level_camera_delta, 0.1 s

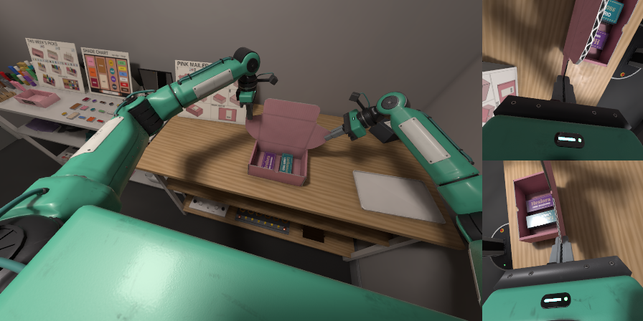R 348 467 490, -59 79 18, 31 2 95, 2. L 37 434 578, 10 99 -4, -20 -2 -98, 2. Base. Camera 639, 0 79 62, 100 0 0

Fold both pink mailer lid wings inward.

R492501487500527499498 L500502489500473501499 B500500500
